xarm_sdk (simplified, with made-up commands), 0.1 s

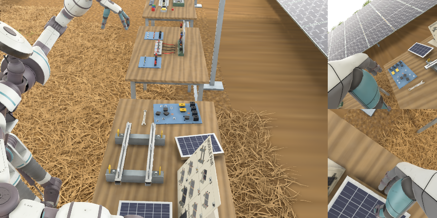R 721 -522 77, 0 84 -54, 1 -54 -84, 43, tips 22 26 153, 34 89 154, 9 89 154. L 482 531 591, 0 0 -100, -100 0 0, 119, tips 21 14 152, 30 -130 154, 6 -130 154. Base. Camera 796 -1279 1232, 0 83 -56, 100 2 2
right.set_servo_cartesian([721.4, -522.0, 76.9, -122.9, -0.4, 0.1])
right.set_gripper_position(304)
right.move_thumb(21.7, 26.1, 153.4)
right.move_index(33.6, 89.3, 154.5)
right.move_middle(9.0, 88.9, 154.5)
left.set_servo_cartesian([481.6, 530.7, 590.8, -179.9, -0.1, -90.1])
left.set_gripper_position(850)
left.move_thumb(21.4, 13.5, 151.9)
left.move_index(29.9, -129.6, 153.6)
left.move_middle(5.8, -130.1, 154.5)
base.move(0.0, 0.0, 0.0)

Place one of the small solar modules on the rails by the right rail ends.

right.set_servo_cartesian([721.7, -517.9, 53.9, -122.9, -0.4, 0.1])
right.move_thumb(21.7, 26.3, 153.3)
right.move_index(33.6, 88.8, 154.7)
right.move_middle(9.0, 89.1, 154.5)
left.set_servo_cartesian([482.0, 530.6, 590.9, -179.9, 0.0, -90.1])
base.move(-0.1, 0.0, 0.0)
